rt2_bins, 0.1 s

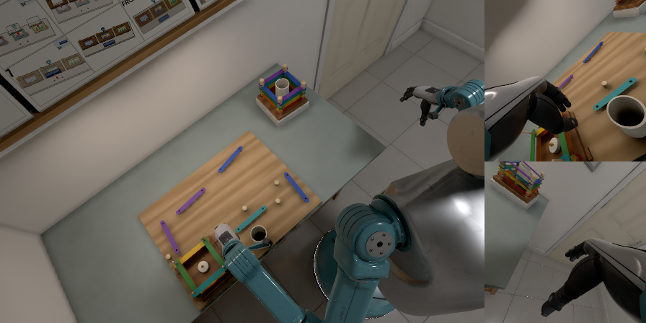R 414 -228 169, 0 0 -100, 100 0 0, 96, tips 15 -12 123, 21 106 124, 4 106 125. L 210 539 140, 4 1 -100, -92 -39 -4, 25, tips 15 -27 125, 21 -67 125, 4 -67 125. Base. Camera -4 452 1070, 45 -4 -89, -31 -94 -12

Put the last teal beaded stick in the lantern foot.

0 128 128 128 128 128 128 0 128 128 128 128 128 128 128 128 128 140 115 121 128 128 127 189 128 128 128 128 128 128 128 128 128 128 128 128
